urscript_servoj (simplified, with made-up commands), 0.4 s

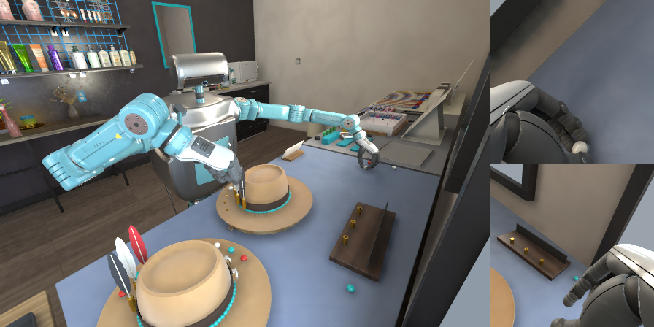R joints 107 62 -66 93 105 -75 22, 562 -260 1062, -14 40 -91, 94 34 0, 9, tips 16 30 124, 16 64 125, 7 44 74. L joints 83 58 -68 57 82 -50 -4, 659 513 815, 0 0 -100, -100 0 0, 10, tips 15 -33 124, 24 -58 125, 6 -59 125. Torso joints 187. Base. Camera 911 -547 1320, -64 63 -44, 72 69 -6
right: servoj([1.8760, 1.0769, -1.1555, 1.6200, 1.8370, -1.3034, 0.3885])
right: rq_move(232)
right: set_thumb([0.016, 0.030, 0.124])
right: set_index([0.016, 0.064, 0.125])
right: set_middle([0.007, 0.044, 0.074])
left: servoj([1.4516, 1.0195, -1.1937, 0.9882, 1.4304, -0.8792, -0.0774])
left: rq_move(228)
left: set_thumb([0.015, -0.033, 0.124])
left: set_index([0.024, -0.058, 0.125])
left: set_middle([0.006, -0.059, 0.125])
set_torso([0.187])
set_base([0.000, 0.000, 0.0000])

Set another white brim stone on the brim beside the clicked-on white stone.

right: rq_move(230)
right: set_thumb([0.015, 0.030, 0.124])
left: servoj([1.5086, 1.0709, -1.1794, 1.1235, 1.3980, -0.9711, -0.0296])
left: rq_move(255)
left: set_thumb([0.016, -0.041, 0.121])
left: set_index([0.023, -0.053, 0.124])
left: set_middle([0.006, -0.055, 0.123])
set_base([0.000, 0.000, 0.0001])
